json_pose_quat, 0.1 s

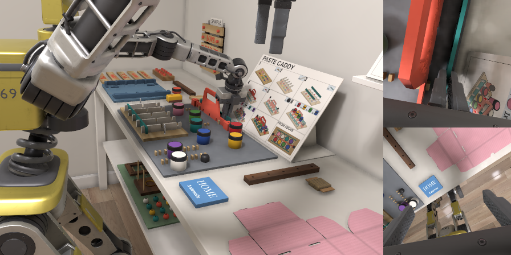R 420 -200 408, 0 0 -100, -19 -98 0, 110. L 579 416 34, -5 25 -97, 98 19 0, 5. Base. Camera 131 -798 487, 23 90 -37, 97 -23 6
{"right": {"position": [0.420, -0.200, 0.408], "rotation": [0.001, -0.995, 0.095, 0.001], "gripper": 0.110}, "left": {"position": [0.579, 0.416, 0.034], "rotation": [0.101, -0.632, -0.764, -0.082], "gripper": 0.005}, "base": [0.000, 0.000, 0.000]}

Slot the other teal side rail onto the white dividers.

{"left": {"position": [0.579, 0.416, 0.047], "gripper": 0.000}}
